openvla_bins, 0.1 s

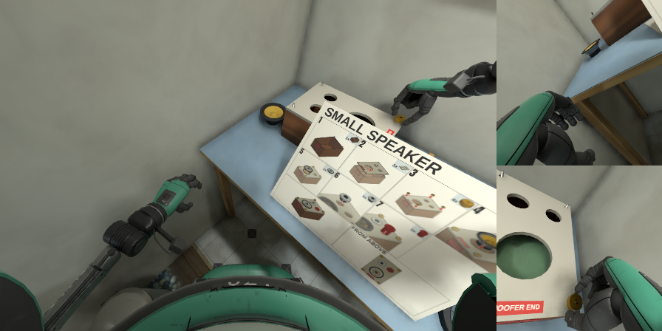R 450 -146 543, 2 57 82, -28 -79 55, 18, tips 15 23 125, 17 67 125, 6 44 72, -10 41 65, -21 40 59. L -172 95 582, 15 19 97, -34 93 -13, 46, tips 15 -17 124, 21 -77 125, 4 -77 125, -13 -77 121, -27 -79 109. Base. Head 0 50. Camera 528, -1 -56 -83

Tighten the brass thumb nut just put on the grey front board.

128 128 128 128 128 128 29 124 130 128 132 126 128 128 128 128 128 128 128 128 128 128 128 128 128 128 128 128 122 128 128 128 128 128 128 128 128 128 128 128 128 128 128 128 128 128 128 128 128
